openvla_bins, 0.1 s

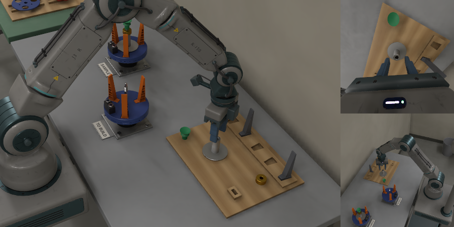R 135 54 1474, -4 74 67, 52 -56 64, 42. Base. Camera 1113, 4 -74 -67

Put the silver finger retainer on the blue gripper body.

128 130 130 128 128 128 97 128 128 128
